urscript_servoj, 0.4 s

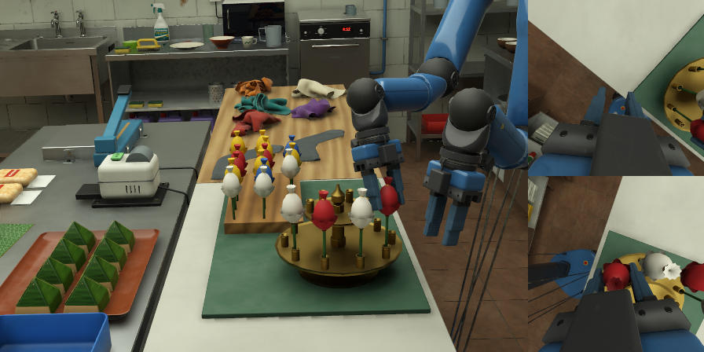R joints -51 36 65 21 -90 -68, 397 298 199, -17 35 -92, 87 50 3, 47. L joints 52 1 122 6 -110 -19, 333 502 218, 21 12 -97, 50 -87 0, 38. Torso joints 842. Base. Camera 605 1625 738, 3 -94 -34, -100 -2 -4
servoj([-0.8863, 0.6249, 1.1270, 0.3641, -1.5724, -1.1813]) # right
rq_move(128) # right
servoj([0.9006, 0.0188, 2.1235, 0.0971, -1.9112, -0.3358]) # left
rq_move(153) # left
set_torso([0.842])
set_base([0.000, 0.000, 0.0000])

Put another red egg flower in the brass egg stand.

servoj([-0.8863, 0.6246, 1.0967, 0.3646, -1.5425, -1.1921]) # right
rq_move(100) # right
set_base([0.000, 0.000, 0.0002])
